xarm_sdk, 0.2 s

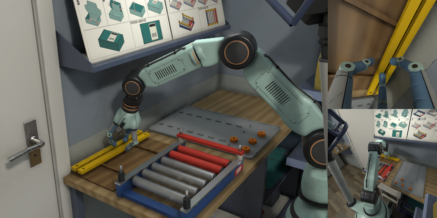R 617 67 909, 29 -7 -96, 90 -32 29, 40, tips 0 -28 146, 24 14 146, -24 14 146. Base. Camera -49 1118 1527, 40 -84 -37, -90 -43 -1
arm.set_servo_cartesian([616.7, 67.3, 908.6, 163.0, -1.7, 70.9])
arm.set_gripper_position(238)
arm.move_thumb(0.0, -28.3, 146.4)
arm.move_index(24.2, 13.9, 146.4)
arm.move_middle(-23.7, 13.9, 146.4)
base.move(0.0, 0.0, 0.0)

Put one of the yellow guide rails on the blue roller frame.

arm.set_servo_cartesian([638.0, 69.9, 905.4, 165.0, -0.2, 77.3])
arm.set_gripper_position(239)
arm.move_thumb(0.0, -28.4, 146.4)
arm.move_index(24.3, 13.9, 146.4)
arm.move_middle(-23.3, 13.6, 146.5)
